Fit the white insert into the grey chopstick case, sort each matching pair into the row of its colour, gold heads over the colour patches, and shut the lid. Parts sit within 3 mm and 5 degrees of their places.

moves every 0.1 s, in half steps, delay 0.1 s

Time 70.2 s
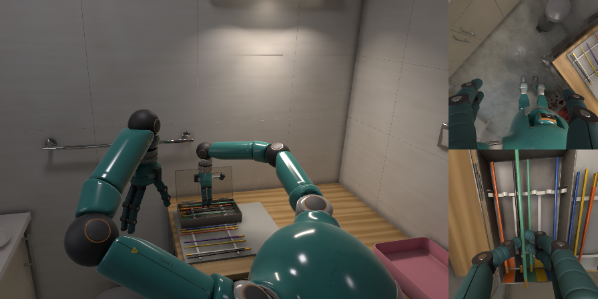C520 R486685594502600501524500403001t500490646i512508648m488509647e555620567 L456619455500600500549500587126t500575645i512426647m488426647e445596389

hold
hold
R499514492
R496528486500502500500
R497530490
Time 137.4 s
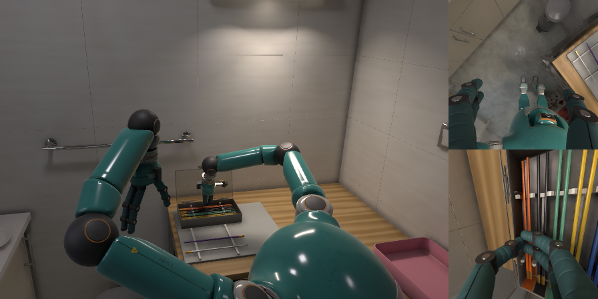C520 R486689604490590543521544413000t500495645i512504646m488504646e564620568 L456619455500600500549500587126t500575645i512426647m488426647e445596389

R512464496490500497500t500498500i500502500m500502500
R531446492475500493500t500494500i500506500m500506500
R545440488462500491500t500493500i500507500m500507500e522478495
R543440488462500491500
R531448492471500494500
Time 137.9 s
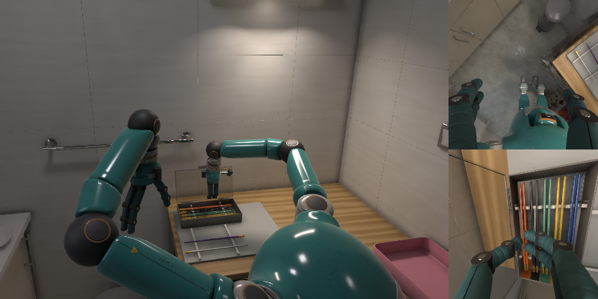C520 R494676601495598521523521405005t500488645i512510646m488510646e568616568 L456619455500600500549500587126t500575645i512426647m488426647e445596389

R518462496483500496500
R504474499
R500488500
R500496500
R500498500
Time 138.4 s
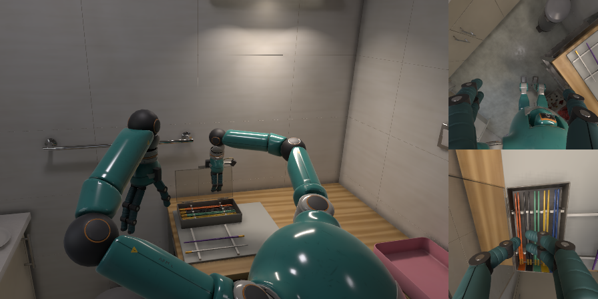C520 R496670600497599513523514404007t500487645i512511646m488512646e569615567 L456619455500600500549500587126t500575645i512426647m488426647e445596389

hold
hold
hold
R491484509506500501500t500494500i500506500m500506500
R481462521512500502500
R467436537521500505500
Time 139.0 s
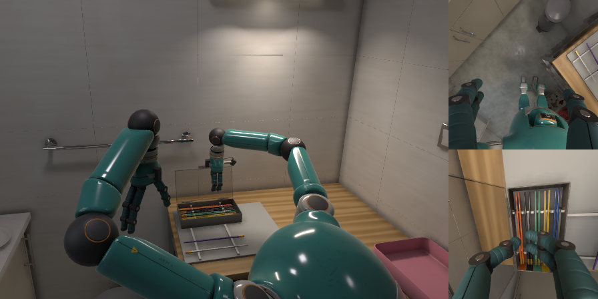C520 R495667602496599516523517404012t500485645i512514646m488514646e567614567 L456619455500600500549500587126t500575645i512426647m488426647e445596389

R458422550527500506500
R458426562527500504500e451474484
R462446564521500505500e450482487
R479488537515500504500
R496528499510500503500
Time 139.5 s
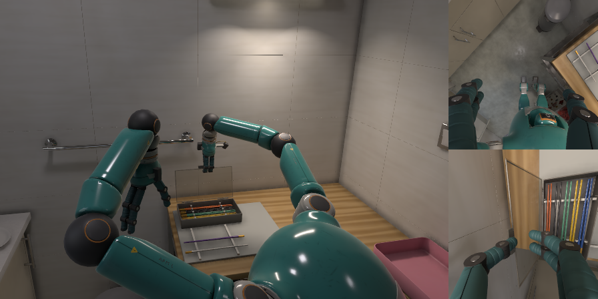C520 R485650616491593535522536409018t500482645i512517646m488517647e557610564 L455619454500600500549500587126t500575645i512426647m488426647e445596389

R510528456512500502500
R518512423517500504500
R522510408519500506500
R522522408519500506500
R521536414517500504500
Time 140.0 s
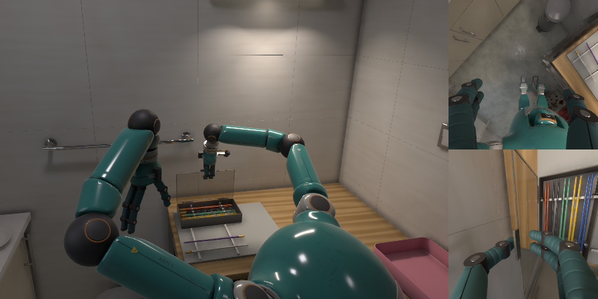C520 R489657598488586550520552417019t500482645i512517646m488517647e571611566 L456619454500600500549500587126t500575645i512426647m488426647e445596389

R519548419517500504500
R516558427517500504500
R516568435519500504500e492504501
R513576444519500504500e480508503
R510578452517500504500e468514504
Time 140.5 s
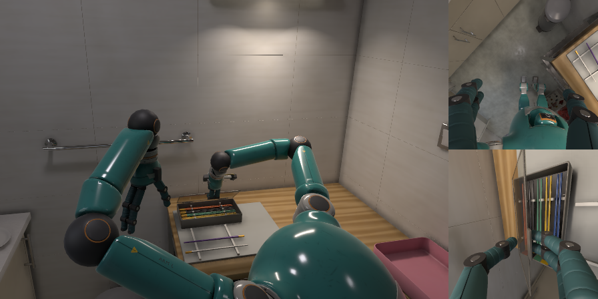C520 R493670581485576563518565426019t500482645i512517646m488518647e572613567 L456619455500600500549500587126t500575645i512426647m488426647e445596389

R509578460512500502500
R508568469508500503500
R507550475
R504532483
R503526492
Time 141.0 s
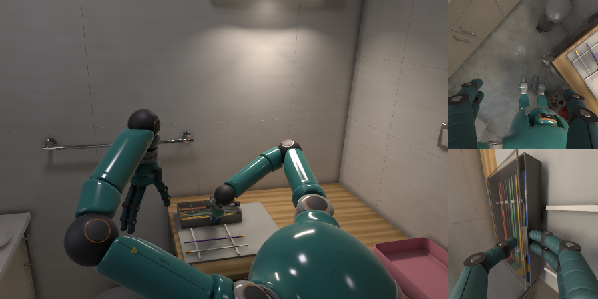C520 R495687572482569570516572433019t500482645i512517646m488518647e564618568 L456619455500600500549500587126t500575645i512426647m488426647e445596389

R502524498
R500522500
R500522500t500502500
hold
Rt500506499
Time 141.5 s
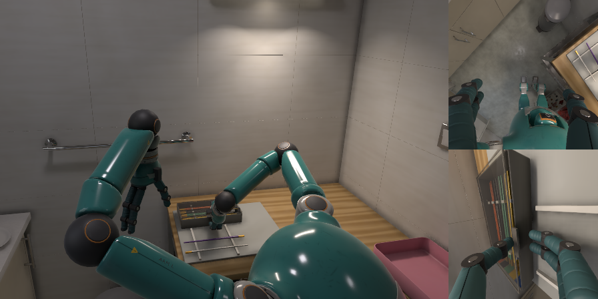C520 R495691572482569570515573433024t500476646i512517646m488518647e562619568 L456619454500600500549500587126t500575645i512426647m488426647e445596389

Rt500508499
Rt500509498
R502508502t500503498i500506500m500506500
R503496494t500494499i500513500m500513500
R504476485496500497500t500493499
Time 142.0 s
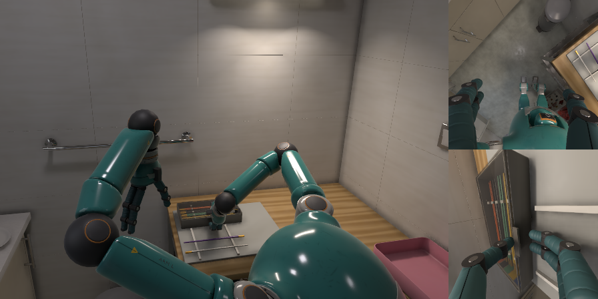C520 R495691571482569570516573433027t500476646i512520646m488520647e562619568 L456619454500600500549500587126t500575645i512426647m488426647e445596389

R506448471492500497500t500493499
R511428458485500496500
R512420454479500495500t500498500
R510424454477500495500e523462489
R509434462481500494500
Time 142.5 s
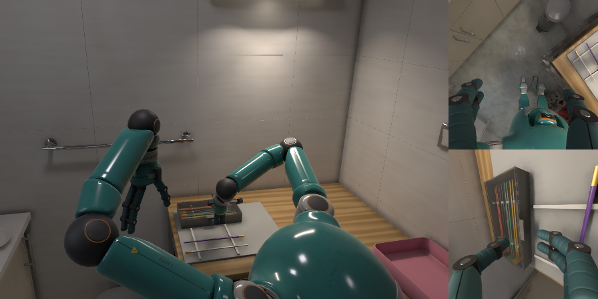C520 R498676562485578561518563424045t500468645i512530646m488530647e568612566 L456619455500600500549500587126t500575645i512426647m488426647e445596389

R508448469485500496500
R505466479490500497500
R502478488494500497500
R501490494496500499500
R500496498
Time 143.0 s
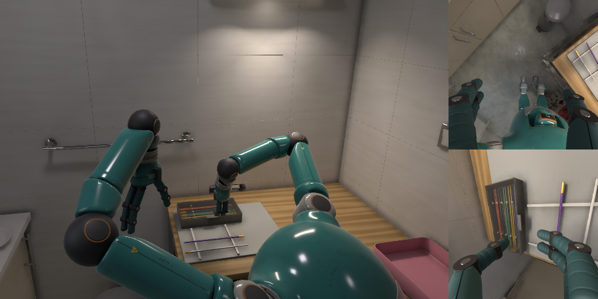C520 R499665555487584552520554418045t500469645i512530646m488531647e569608565 L456619455500600500549500587126t500575645i512426647m488426647e445596389

hold
hold
hold
hold
hold
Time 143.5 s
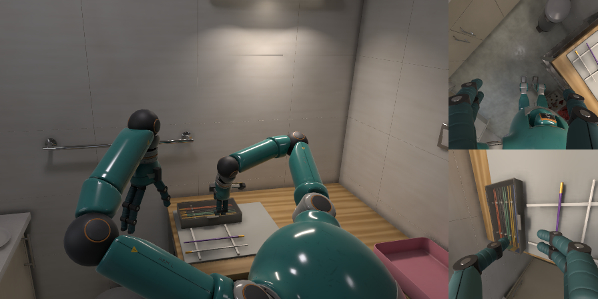C520 R499665555487585552520553418045t500469645i512530646m488531647e570608565 L456619455500600500549500587126t500575645i512426647m488426647e445596389

hold
hold
hold
hold
hold
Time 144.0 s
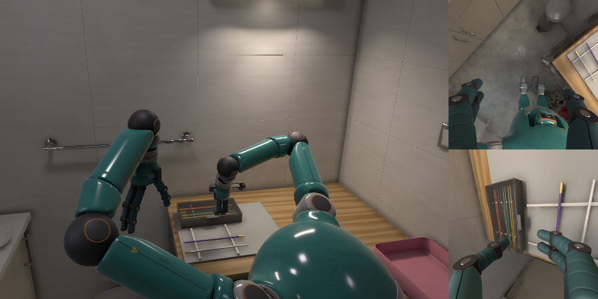C520 R499665555487585552520553418045t500469645i512530646m488530647e570608565 L456619455500600500549500587126t500575645i512426647m488426647e445596389

done
